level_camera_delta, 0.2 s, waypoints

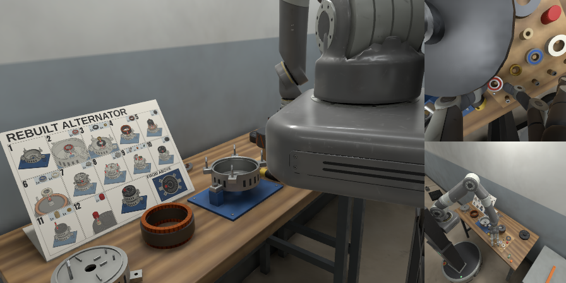R 223 400 951, 0 100 0, 99 0 11, 32, tips 0 -29 176, 30 125 157, 0 27 178, -30 125 157. Base. Camera 433, -2 31 95, 100 7 0

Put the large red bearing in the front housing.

R500500500500500500492t500504500i500500500m500495500r500500501
